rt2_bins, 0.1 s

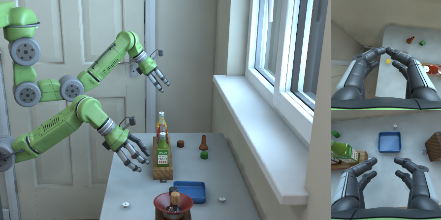R 616 1 121, 67 19 -72, 24 -97 -3, 37, tips 18 -27 146, 18 26 146, -18 31 147, -18 -31 147. L 550 510 239, 56 23 -79, 38 -92 0, 0, tips 18 6 145, 18 -7 145, -18 -24 147, -18 24 147. Base. Camera 1005 -1178 719, -24 92 -32, 97 26 1

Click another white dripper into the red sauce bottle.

0 126 112 118 126 132 120 182 128 129 129 128 128 128 128 127 128 128 129 128 128 128 128 128 128 128 255 128 128 128 128 128 128 128 128 128 128 128 128 128 128 128
